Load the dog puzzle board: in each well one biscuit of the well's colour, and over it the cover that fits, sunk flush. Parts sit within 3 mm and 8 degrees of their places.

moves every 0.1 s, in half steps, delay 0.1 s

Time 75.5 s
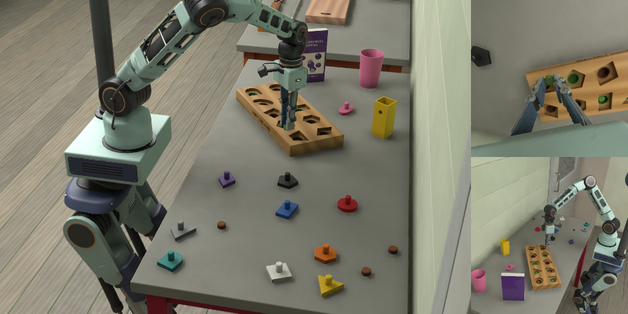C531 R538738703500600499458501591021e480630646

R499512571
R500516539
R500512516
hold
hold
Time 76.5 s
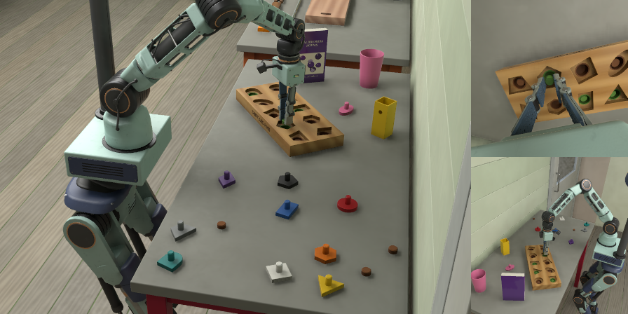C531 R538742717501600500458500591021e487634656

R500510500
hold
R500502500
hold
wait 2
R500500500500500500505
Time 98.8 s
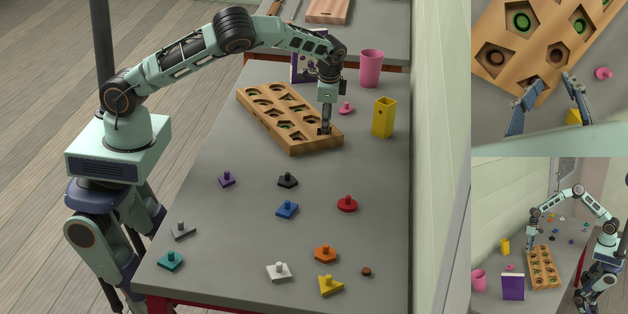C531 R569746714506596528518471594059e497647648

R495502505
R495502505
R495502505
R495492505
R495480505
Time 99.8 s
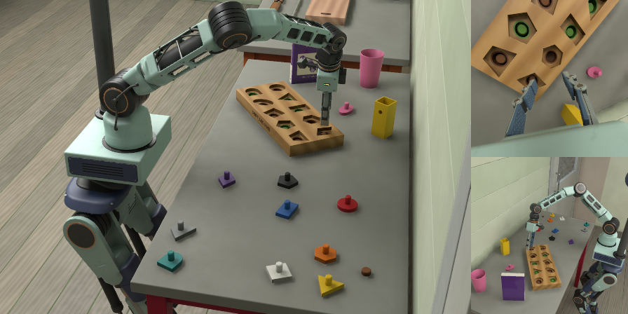C531 R568737715506596528519471594062e494644648

hold
hold
hold
R502502483500500500476
R501502460498502501500
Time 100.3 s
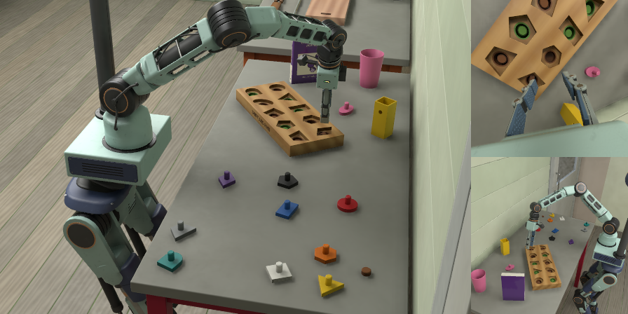C531 R568735714506596528518471594062e494643648

R503502427496504499500
R502502402496506499500
R504504385496508499500e475492447
R505504374494510500500e476496449
R504506372492510500500e473496456
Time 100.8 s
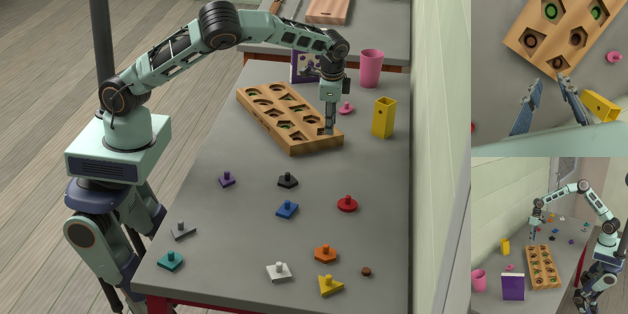C531 R569736690508597524523475594038e489641638

R504504370490510501500e475496461
R504504370490512501500
R507504374489512499500
R506504372489512499500
R504504372489512499500e483506467
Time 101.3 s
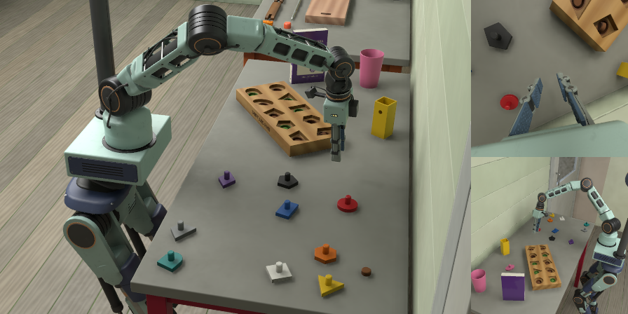C531 R570737654510598515533483593038e482640627

R504506372489512499500
R506504370489514499500
R506504370489514497500
R504504372489512497500
R504504370489512497500e495522468
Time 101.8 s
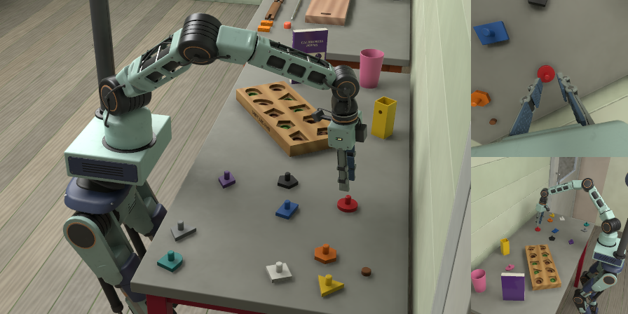C531 R571739619513599504544491589038e478642619

R504504372489512497500
R506506370489512497500
R506504372491512496500
R504504372491510496500
R505504374491508496500
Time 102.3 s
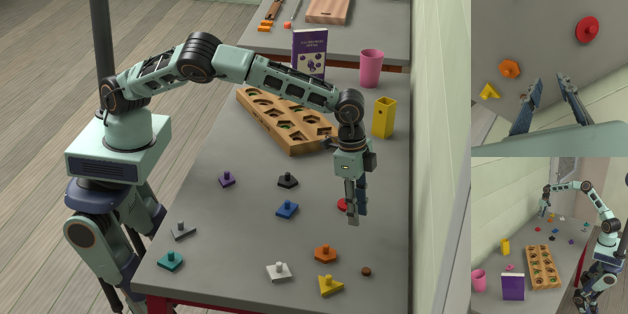C531 R572740583515599494554497584038e478650611

R506506380491508496500e515558473
R504508395493508498500
R502514423
R503516458498502499500
R503512481
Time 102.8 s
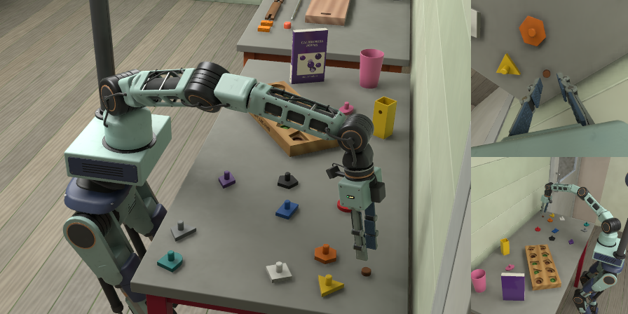C531 R572742556516598489559500581038e483665605

hold
hold
hold
R501512502498500501500
R501526502
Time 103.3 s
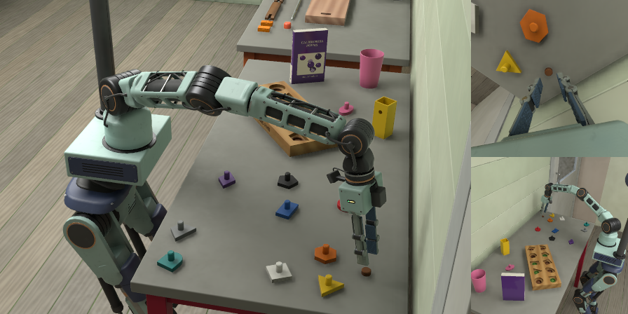C531 R572743554517598488559500581038e484667605

R501536502
R500538500
R500530500
R500518500
R500510500
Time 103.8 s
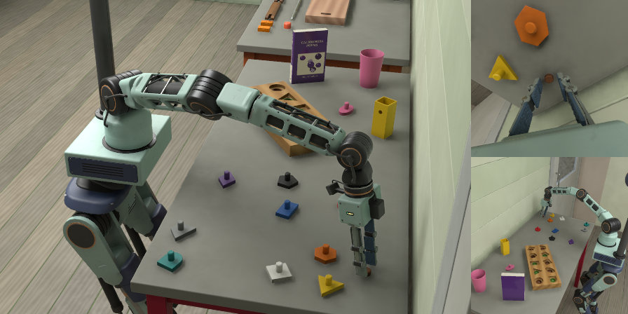C531 R572752555516598487559501581038e484670604

R500506500
hold
R500500500499500498482
hold
hold
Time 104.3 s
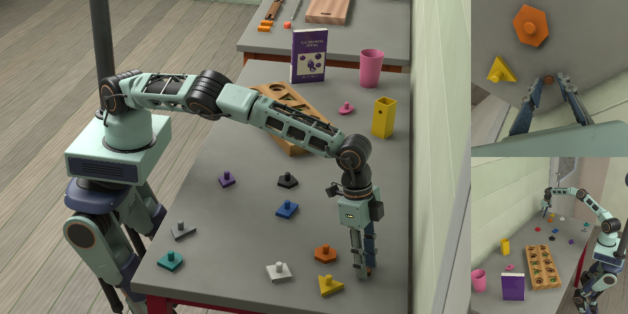C531 R572753555517598487559501581035e484670604

hold
hold
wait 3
R500482500
R499462502
R499438519
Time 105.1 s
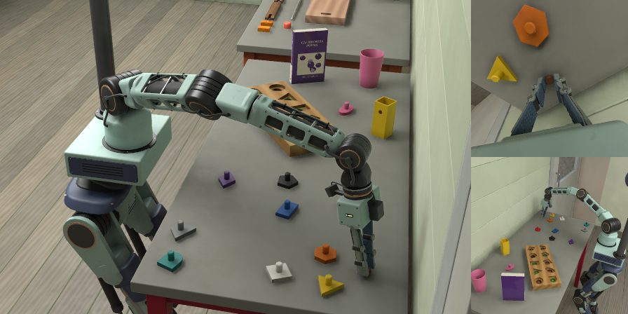C531 R572752555517598487559501581021e483669604

R495426543
R493444579e475424521
R489474609e470420527
R488494624501500502500e477428535
R489498625501502502500e484440542
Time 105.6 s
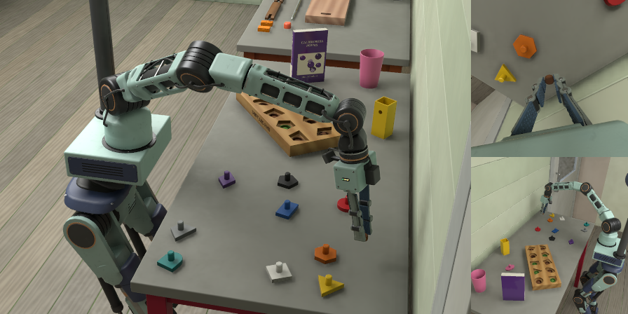C531 R571738571518598486559501581021e478652609

R489500625e489448542
R487502628e492454546
R488502624e496460547
R488502624e501466548
R489500625e503470549
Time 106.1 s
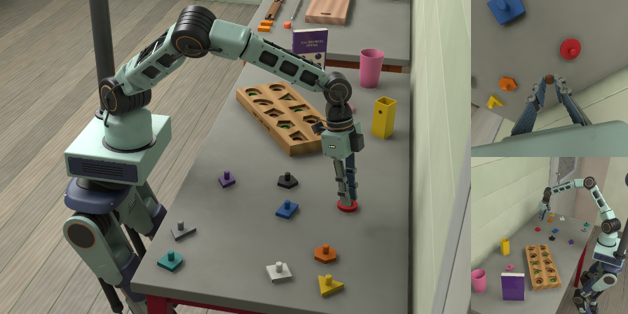C531 R568738602517597486560501580021e475637622

R487500626e506474550
R488500624502502501500e506478550
R488500624e509484549
R488500624e511486549
R488500624e514490550
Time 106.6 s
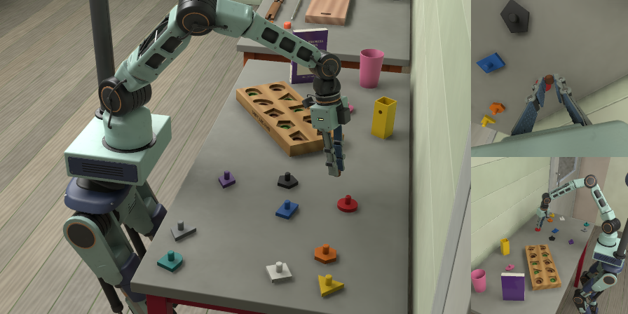C531 R565738640517598486560501580021e476630636

R489500625e514494552
R489500627e517498553
R488502624500502500500e518502551
R489502625
R490500623
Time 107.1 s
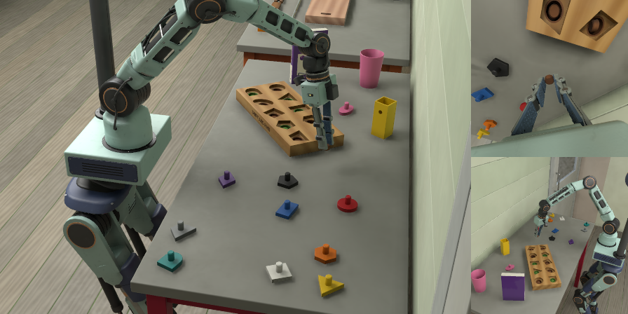C531 R562738675517598486561501579021e480628651

R488500624
R487500626502500499500
R489500625e526522555
R491502617
R491506602
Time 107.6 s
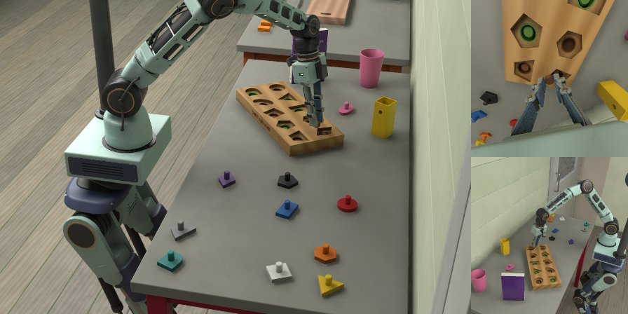C531 R559738709517598486561501579021e486632668

R493514572
R497518540502500499500
R500512516
R501502504
hold
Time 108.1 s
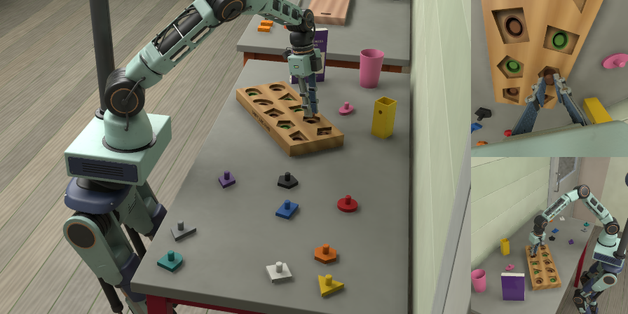C531 R558741726517598487561500579021e490637677

hold
R500508500
R502516499
R502520499
R502520499
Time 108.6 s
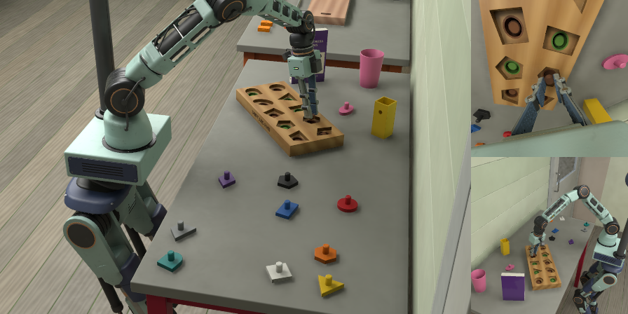C531 R558743726517598487561500579021e491638677

R500518500
R500512500
R500508500
hold
R500502500
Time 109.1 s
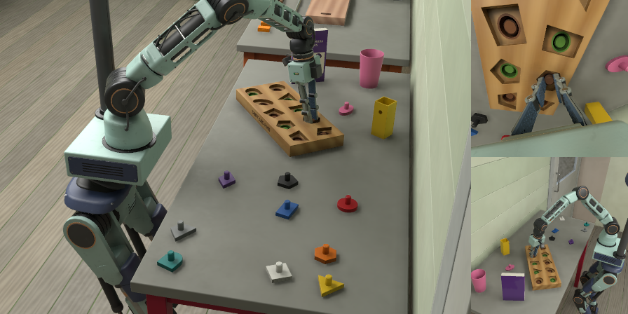C531 R558747726517598487561500579021e492639678

hold
hold
R500500500500500500505
hold
hold
hold
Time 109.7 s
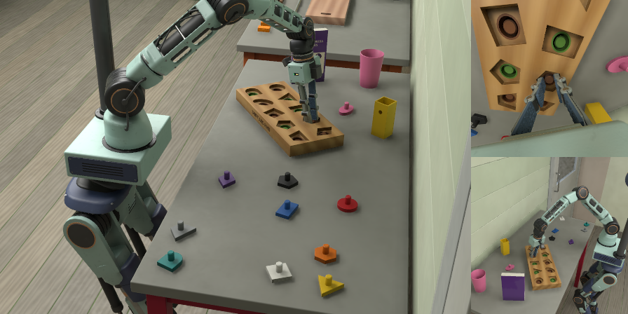C531 R558747726517598487561500579027e492639678

hold
hold
R500486500
R501472496501502502500
R505458480498504509500
R510454462496506516536
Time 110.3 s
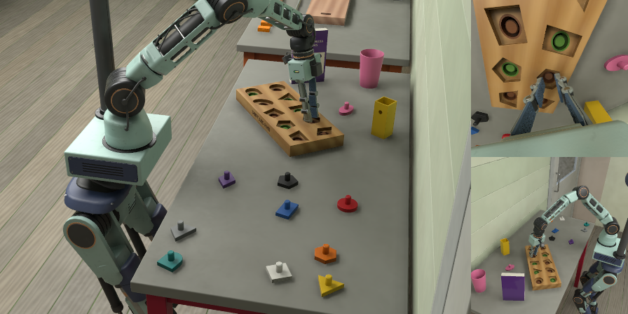C531 R558744726516598487562500579027e491638678

R515472442495512526500e528530480
R517492427493516535500e547556483
R521506424492516538500e552570494
R518510429491514534500e548574501
R510518452493508521500
